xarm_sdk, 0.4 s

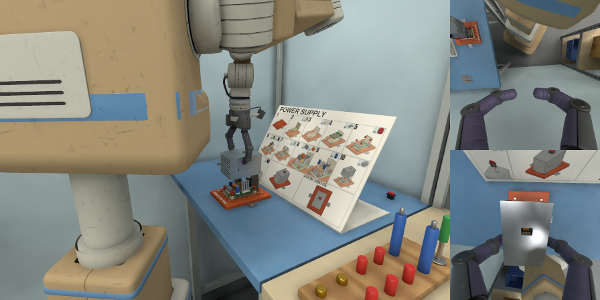R 288 -254 136, 9 4 -99, -84 -54 -10, 61, tips 0 -39 141, 0 38 141. L 264 138 427, 0 0 -100, -51 86 0, 25, tips 0 21 130, 0 -20 130. Base. Camera -399 -294 350, 96 11 -27, 11 -99 -3
right.set_servo_cartesian([288.1, -254.4, 136.1, -174.1, -0.7, -57.4])
right.set_gripper_position(408)
right.move_thumb(0.0, -39.0, 141.2)
right.move_index(0.0, 38.1, 141.3)
left.set_servo_cartesian([263.9, 137.9, 427.4, 179.8, 0.0, -149.5])
left.set_gripper_position(166)
left.move_thumb(0.0, 20.9, 130.2)
left.move_index(0.0, -20.3, 130.4)
base.move(0.0, 0.0, 0.0)

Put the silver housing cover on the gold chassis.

right.set_servo_cartesian([286.8, -254.7, 129.4, -172.6, -0.7, -57.4])
right.set_gripper_position(310)
right.move_thumb(0.0, -0.5, 125.6)
right.move_index(0.0, -14.6, 113.5)
left.set_servo_cartesian([264.5, 137.9, 427.3, 179.8, 0.0, -149.5])
left.set_gripper_position(164)
left.move_thumb(0.0, 21.6, 130.2)
left.move_index(0.0, -20.6, 130.5)
